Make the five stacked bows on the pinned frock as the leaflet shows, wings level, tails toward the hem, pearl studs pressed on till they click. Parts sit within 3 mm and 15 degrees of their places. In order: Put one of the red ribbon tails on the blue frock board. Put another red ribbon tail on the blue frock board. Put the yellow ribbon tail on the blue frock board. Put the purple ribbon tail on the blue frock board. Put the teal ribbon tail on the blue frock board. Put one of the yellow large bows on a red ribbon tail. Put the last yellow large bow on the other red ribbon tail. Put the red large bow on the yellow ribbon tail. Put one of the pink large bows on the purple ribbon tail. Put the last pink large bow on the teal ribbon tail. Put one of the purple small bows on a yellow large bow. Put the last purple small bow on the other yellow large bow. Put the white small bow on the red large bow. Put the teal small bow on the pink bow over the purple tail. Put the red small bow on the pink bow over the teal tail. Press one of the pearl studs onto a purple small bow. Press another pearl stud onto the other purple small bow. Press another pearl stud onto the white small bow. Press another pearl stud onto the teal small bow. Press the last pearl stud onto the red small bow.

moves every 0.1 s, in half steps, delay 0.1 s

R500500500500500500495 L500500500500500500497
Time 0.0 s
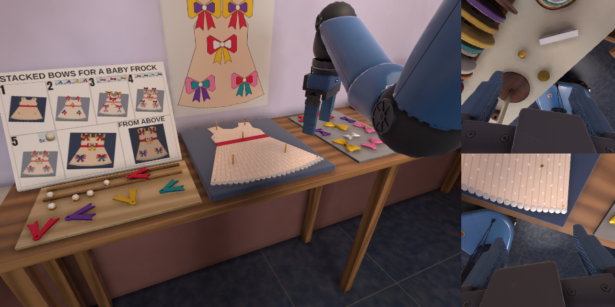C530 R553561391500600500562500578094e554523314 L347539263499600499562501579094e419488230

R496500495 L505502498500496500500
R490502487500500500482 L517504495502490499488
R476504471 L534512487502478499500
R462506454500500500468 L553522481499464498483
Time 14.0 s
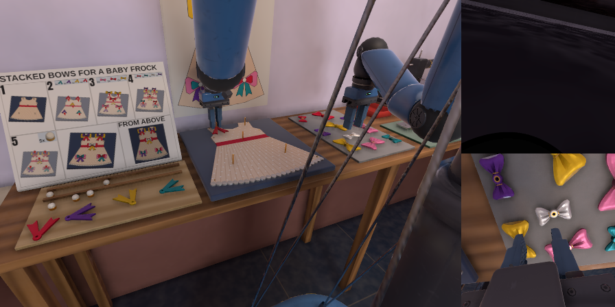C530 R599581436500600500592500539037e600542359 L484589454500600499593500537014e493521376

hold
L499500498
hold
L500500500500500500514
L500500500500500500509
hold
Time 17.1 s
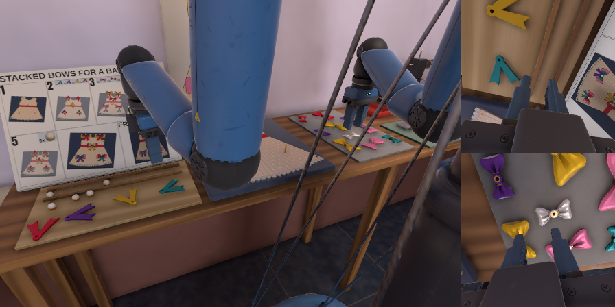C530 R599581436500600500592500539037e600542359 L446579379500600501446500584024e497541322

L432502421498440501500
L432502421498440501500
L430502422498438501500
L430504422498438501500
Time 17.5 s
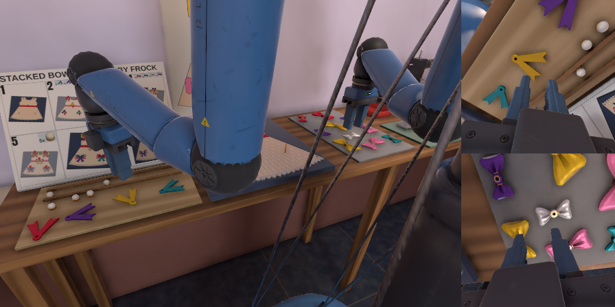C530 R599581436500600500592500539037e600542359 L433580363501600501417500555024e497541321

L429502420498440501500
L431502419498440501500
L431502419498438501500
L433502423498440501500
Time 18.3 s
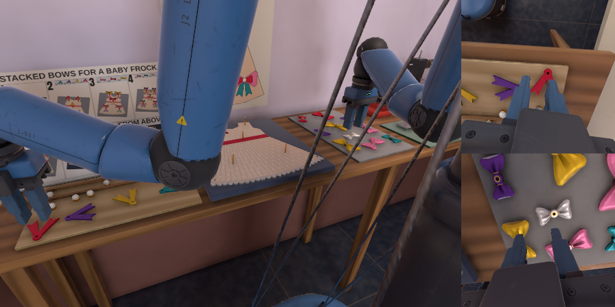C530 R599581436500600500592500539037e600542359 L405581330501600501405501470024e482540321

L491498489498492501500
hold
hold
hold
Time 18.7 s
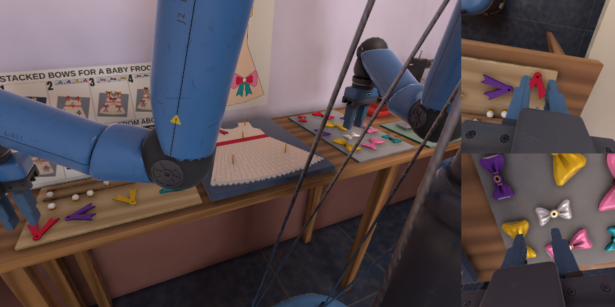C530 R599581436500600500592500539037e600542359 L404580329500600500406500466024e481539320

L498514501
L498528501
L500540500
L500546500500498500500
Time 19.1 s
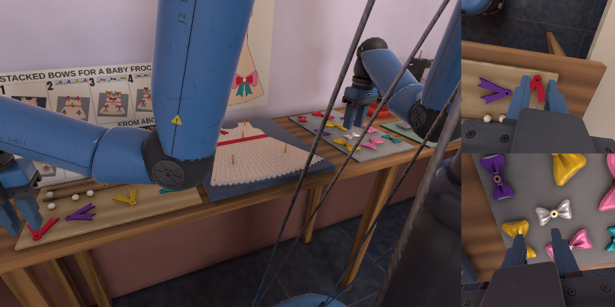C530 R599581436500600500592500539037e600542359 L403586329500600500406500467024e481539320

L500542500
L500530500
L500514500
hold
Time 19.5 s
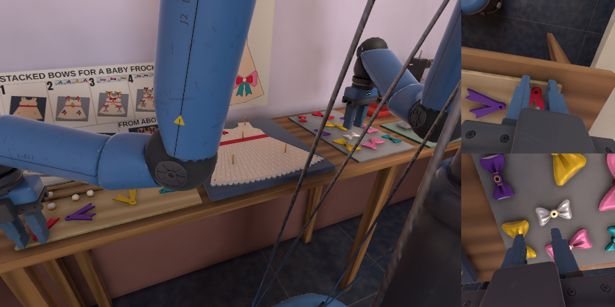C530 R599581436500600500592500539037e600542359 L403593329500600500406500466024e482540320

hold
L500500500500500500476
hold
hold
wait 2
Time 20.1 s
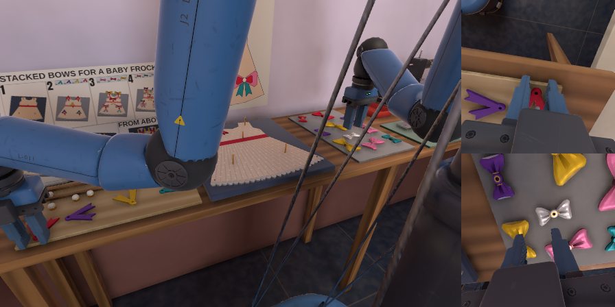C530 R599581436500600500592500539037e600542359 L403593329500600500406500466017e482540320

hold
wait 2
L500486500
L500472500
L503452503
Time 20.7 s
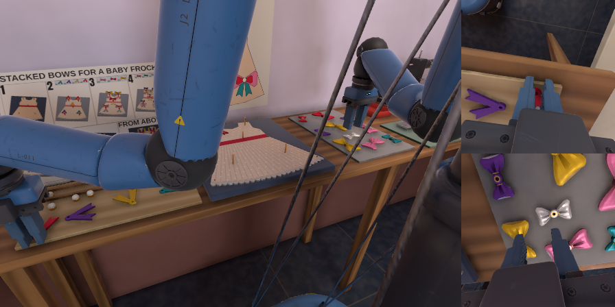C530 R599581436500600500592500539037e600542359 L403592329500600500406500466014e482540320

L511438510500504500500
L528450529500520500500
L547476547500538500500
L562492560500548500500
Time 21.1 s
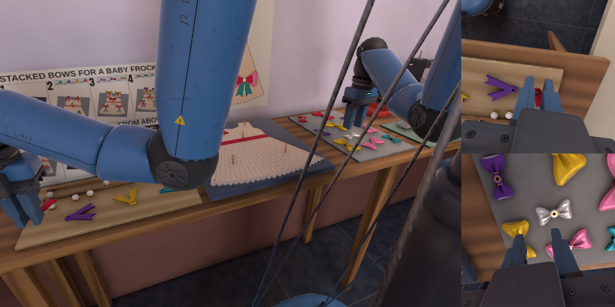C530 R599581436500600500592500539037e600542359 L406581332500600500404500472014e483540321

L568498570502552499500
L572500573502554499500
L574500572502554499500
L574502572501554497500
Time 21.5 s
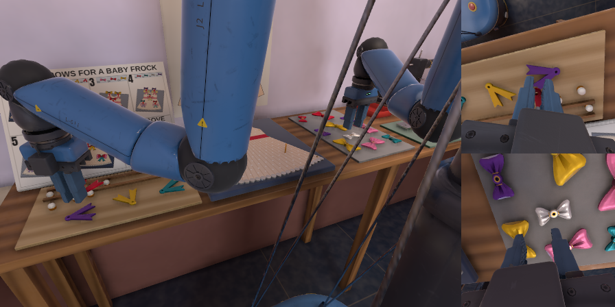C530 R599581436500600500592500539037e600542359 L423580349499600500401499516014e496541320

L572502573499554498500
L572502573502554499500
L573500575502554499500
L573500575502554499500
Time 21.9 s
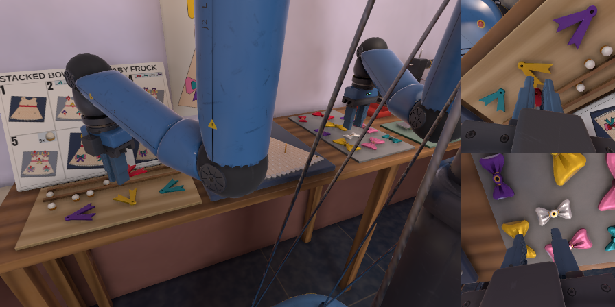C530 R599581436500600500592500539037e600542359 L437580363499600499414500550014e500542319

L572500573501554497500
L572500573501554497500
L573500575502554499500
L573502575502554499500
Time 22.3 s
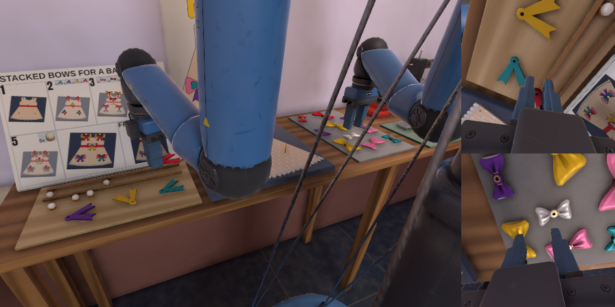C530 R599581436500600500592500539037e600542359 L455580381499600499446500584014e500542319

L573502575501554497500
L573500575501554497500
L571500576502556499500
L566498580502556499500
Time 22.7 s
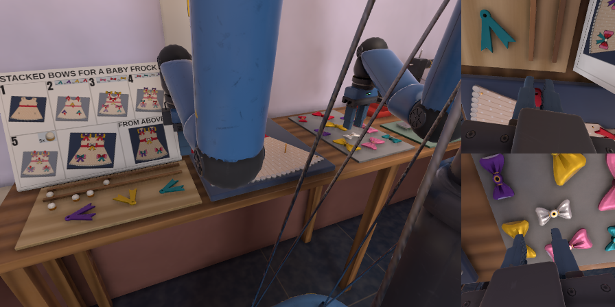C530 R599581436500600500592500539037e600542359 L469580395500600499479501598014e498541324

L559498583501554497500
L551498589501554497500
L546498593502554499500
L542498595502552499500
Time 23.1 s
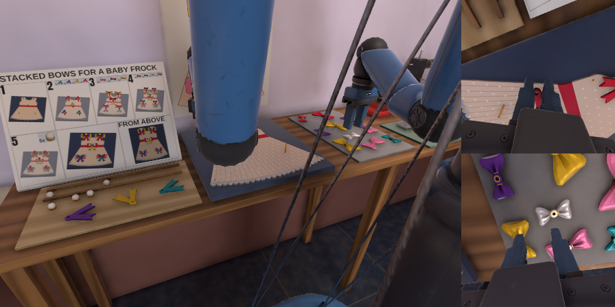C530 R599581436500600500592500539037e600542359 L484580416500600500527500596014e497538343

L540496594502552499500
L538496595502554499500
L538496595502554499500
L540496594502554499500
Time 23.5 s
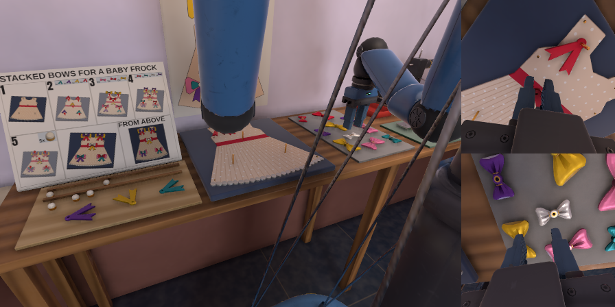C530 R599581436500600500592500539037e600542359 L493580437500600500563500577014e498531362

L539496592502552499500
L534496586502548499500
L530496572502542499500
L520498550502528499500
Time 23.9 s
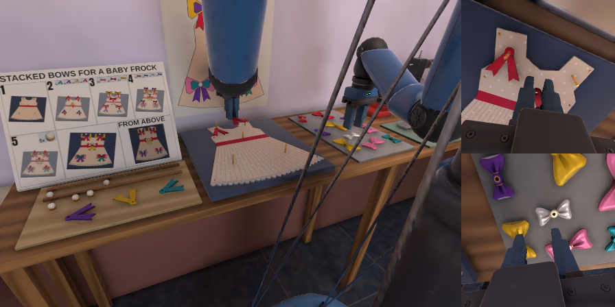C530 R599581436500600500592500539037e600542359 L501579457500600499588500548014e501518379

L511498530502516499500
L504498514500508500500
hold
hold
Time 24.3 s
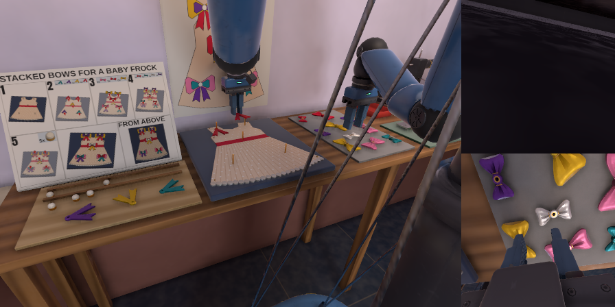C530 R599581436500600500592500539037e600542359 L503579463500600500593500537014e502514384

L512502501
L524506505500502500500
L531506506
L533508505502502499500
